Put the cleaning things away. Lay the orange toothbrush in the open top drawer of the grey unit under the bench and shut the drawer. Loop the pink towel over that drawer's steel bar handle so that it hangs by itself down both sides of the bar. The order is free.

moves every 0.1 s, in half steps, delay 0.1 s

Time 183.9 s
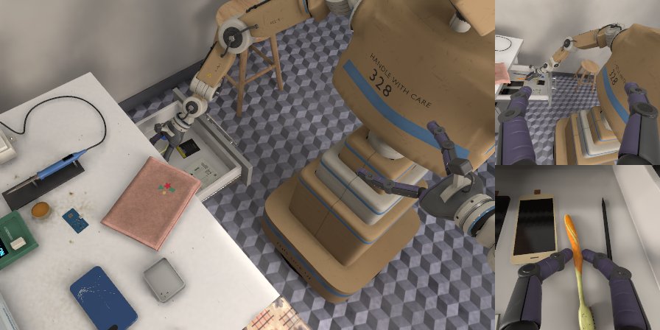C558 R441770421438567460446500584012t500485646i500513647e510674464 L577632339462531587583470547126t500575646i500426647e666605281

Rt500494500
Ri500505500
R503480505
R509456507t500497500i500503500
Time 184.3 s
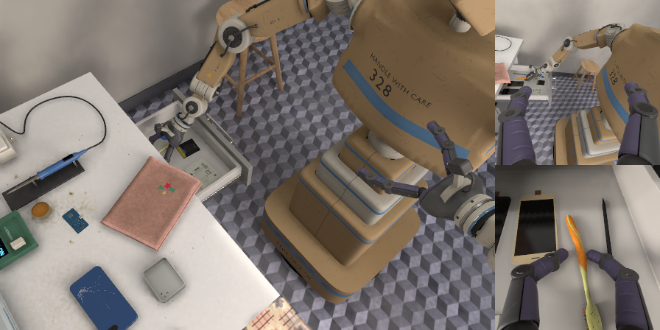C558 R441769421438567460446500584025t500479646i500521647e509672465 L577632339462531587583470547126t500575646i500426647e666605281

R515436506t500485500i500515500
R520426501t500474500i500526500
R528416490498498502500t500467500i500534500
R536412475498496502500t500475500i500529500
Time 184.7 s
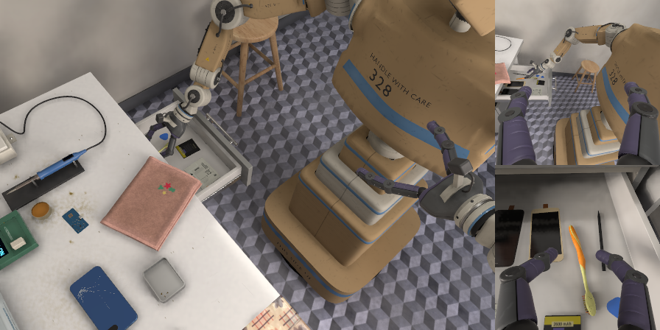C558 R445755422437567460446500584076t500453646i500545648e504659475 L577631339462531587583470547126t500575646i500426647e666605281

R542404466498496502500t500484500i500518499
R542402462498496502500
R543400460496496501500
R543400460495496503500
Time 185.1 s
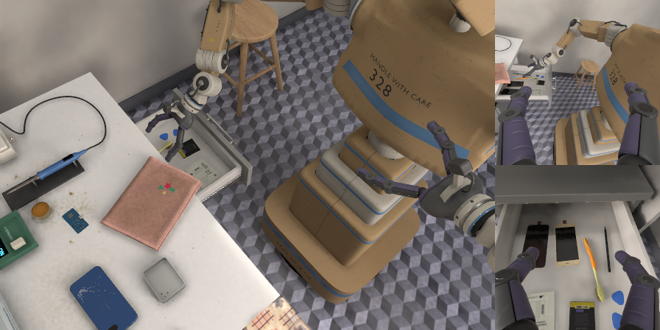C558 R454735414437565457444501583109t500437646i500562647e504647484 L577632339462531587583470547126t500575646i500426647e666605281

R543400460495496503500
R545400460
R545400460498496502500e500462510
R543400460498496502500e496460501
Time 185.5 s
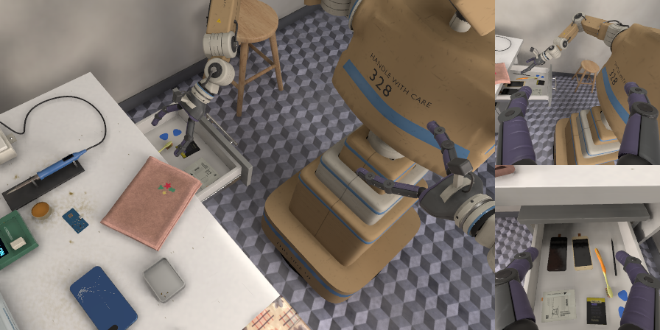C558 R463715406437563454442501581110t500437646i500563647e505640489 L577632339462531587583470547126t500575646i500426647e666605281

R539404456495496503500e492464489
R535410447495492503500e486464473
R523422429495486505500
R507440414493480507500
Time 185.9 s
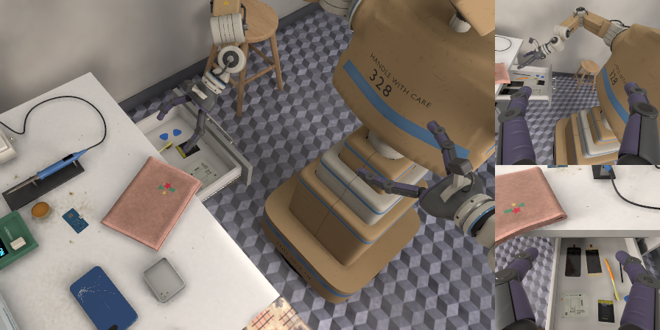C558 R470697395439559448437502577110t500437646i500563647e503632485 L577632339462531587583470547126t500575646i500426647e666606281

R491460401493476507500
R484474396493472509500
R478482393491470509500
R476484395491470509500
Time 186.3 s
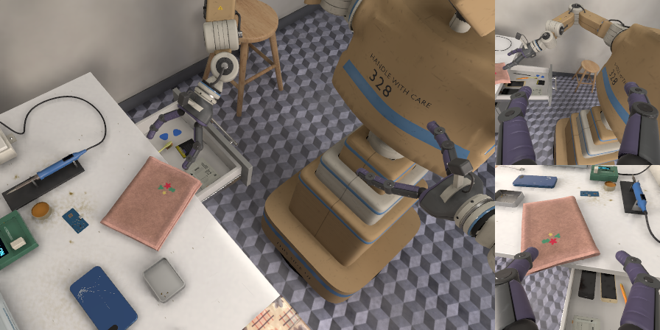C558 R467692374446553435424502564110t500437646i500563647e499632473 L577632339462531587583470547126t500575646i500426647e666606281

R476484395490470511500
R478484397490470511500e491508428
R479488412491474509500e495506430
R484488433493480507500e498512447
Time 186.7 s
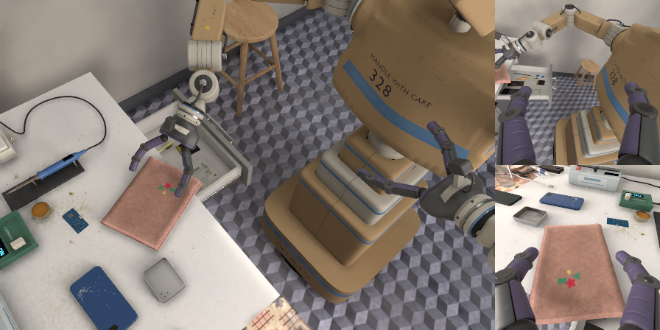C558 R462689352458546422412500548110t500437646i500563647e498633459 L577631339462531587583470547126t500575646i500426647e667605281

R492492462495488505500e499512465
R498496486
hold
hold
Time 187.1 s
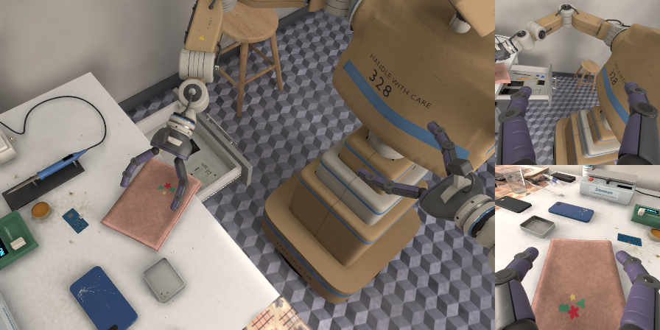C558 R461688347461544419410499543110t500437646i500563647e498635455 L577632339462531587583470547126t500575646i500426647e667605281

hold
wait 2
R500498502
hold
hold
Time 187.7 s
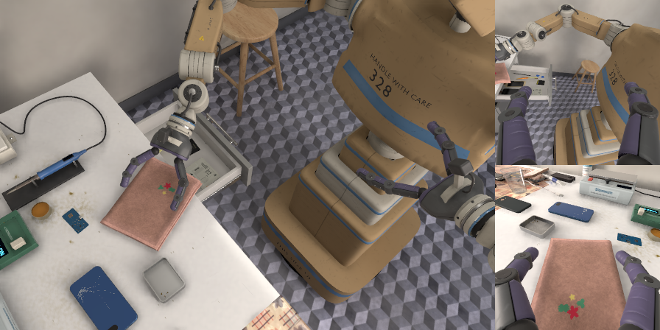C558 R461689347461544419410499543110t500437646i500563647e498635455 L577632339462531587583470547126t500575646i500426647e667605281

hold
R496516499494502501500
R490534496487502504500
R487546494483502507500e504542472
R487544494483504507500e506540464
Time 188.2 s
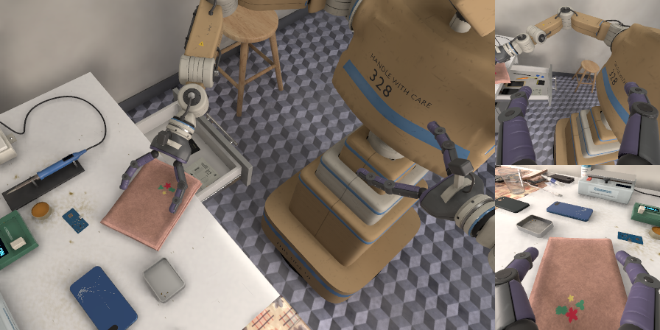C558 R459693346460538417410500544110t500437646i500563647e498641453 L577632339462531587583470547126t500575646i500426647e667605281

R492532497489502506500e506534475
R498526500493502505500e507528483
R500518500
R502516502
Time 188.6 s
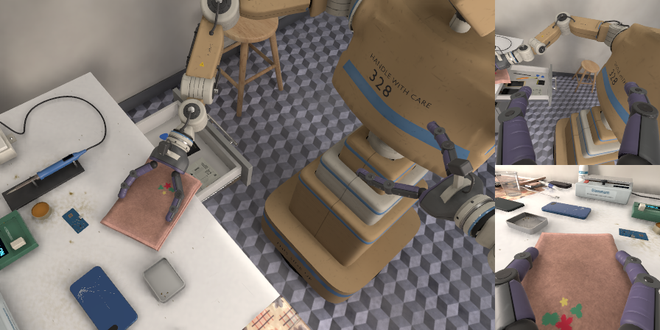C558 R458700345457531415411500545110t500437646i500563647e499646449 L577631339462531587583470547126t500575646i500426647e667605281

R502508502
hold
hold
hold
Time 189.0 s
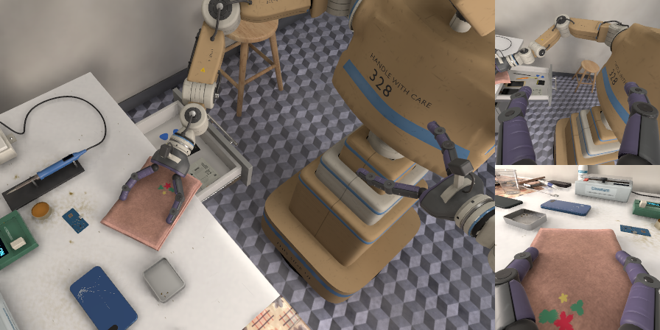C558 R458702345457530415411500545109t500437646i500563647e499647449 L577632339462531587583470547126t500575646i500426647e667605281

hold
R502500502
Rt500505500i500495500
R502500500
Ri500495500
R500502502t500503500i500495500
Ri500494500
R502500502t500498500i500494500
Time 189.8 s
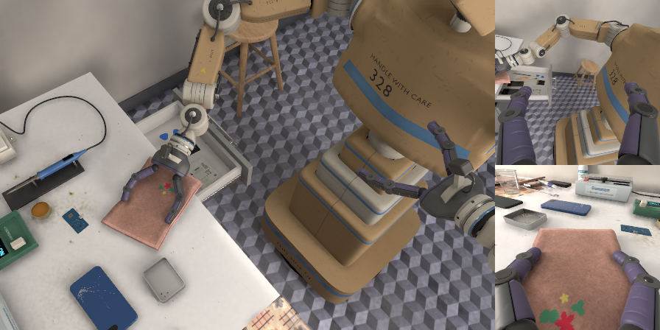C558 R457702345457530415411500545100t500441646i500557646e499647449 L577632339462531587583470547126t500575646i500426647e666605281

Ri500494500
Ri500494501
R502502502i500494501
Ri500494500
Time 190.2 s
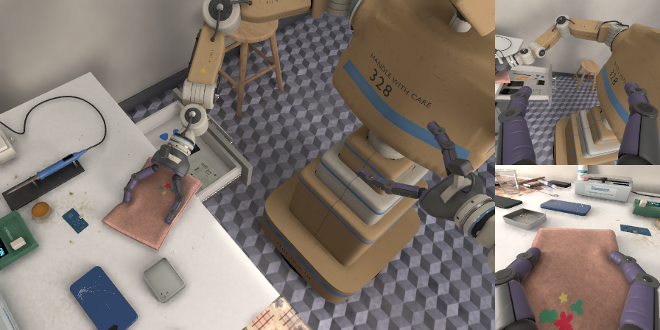C558 R457702345457530415411500545096t500439646i500551646e499647449 L577632339462531587583470547126t500575646i500426647e666605281

hold
Ri500495500
Ri500495500
Ri500494500
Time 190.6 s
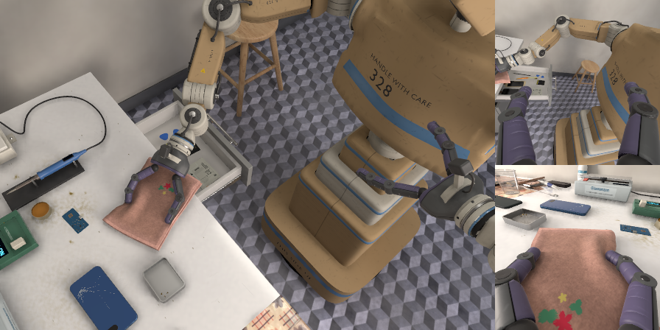C558 R457702345457530415411500545091t500439646i500546646e499647449 L577632339462531587583470547126t500575646i500426647e666605281

hold
Ri500495500
Ri500495500
Ri500495500
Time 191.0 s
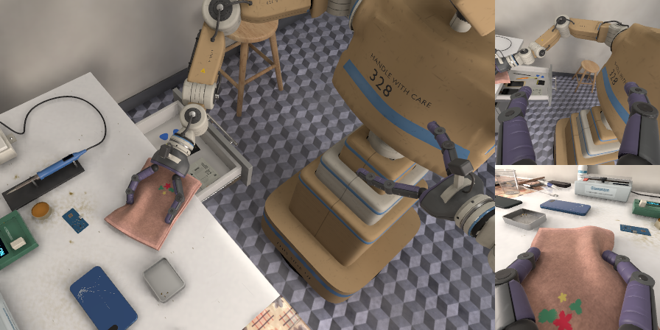C558 R457702345457530415411500545086t500439646i500542646e499647449 L577632339462531587583470547126t500575646i500426647e666605281

Ri500495500
Ri500495500
Ri500495500
Ri500495500
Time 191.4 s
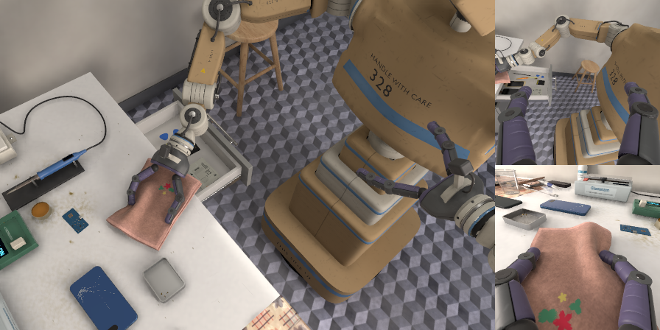C558 R457702345457530415411500545082t500439646i500538646e499647449 L577632339462531587583470547126t500575646i500426647e666605281

Ri500495500
Ri500495500
Rt500504500i500499500
Rt500523500i500481496
